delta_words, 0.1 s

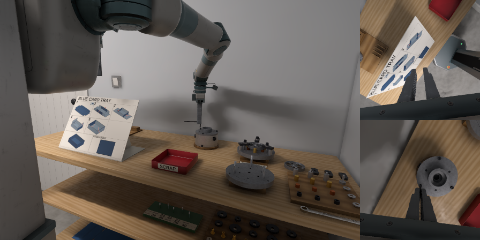R 113 262 1153, 0 100 0, -5 0 -100, 4. L -368 -1 962, 0 100 0, 31 0 -95, 18. Base. Camera 390, 0 21 98, 100 -1 0

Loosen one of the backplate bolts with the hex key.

R right 1 down 3 close 4 L right 0 B500500500
